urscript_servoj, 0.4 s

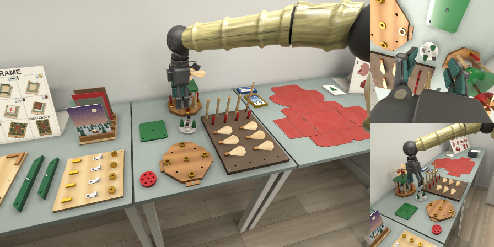R joints 118 10 67 87 -61 -75 -46, 745 142 162, 0 1 -100, 92 39 0, 74. Torso joints 538. Camera 132 15 574, 74 13 -66, 17 -99 0
servoj([2.0557, 0.1791, 1.1676, 1.5166, -1.0563, -1.3175, -0.8008])
rq_move(88)
set_torso([0.538])

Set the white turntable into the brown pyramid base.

servoj([2.0025, 0.2382, 1.1813, 1.5581, -1.1278, -1.3132, -1.1475])
rq_move(24)
